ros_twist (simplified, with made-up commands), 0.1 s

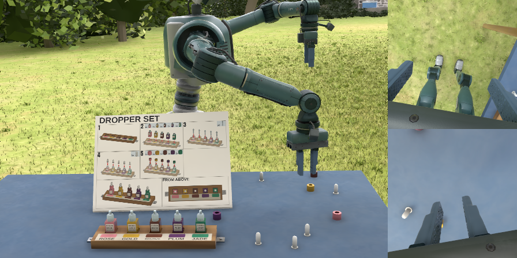R 379 -518 105, 0 0 -100, -95 -30 0, 30. L 460 62 351, 0 0 -100, 0 -100 0, 110. Base. Camera 187 -1943 612, -9 96 -25, 100 8 -4

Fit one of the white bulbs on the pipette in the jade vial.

right_twist: {linear: {x: 0.203, y: 0.162, z: -0.076}, angular: {x: 0.01, y: 0.01, z: -0.34}}
right_gripper: {position: 0.030}
left_twist: {linear: {x: 0.000, y: 0.000, z: 0.000}, angular: {x: 0.00, y: 0.00, z: 0.00}}
left_gripper: {position: 0.110}
cmd_vel: {linear: {x: 0.000, y: 0.000}, angular: {z: 0.00}}
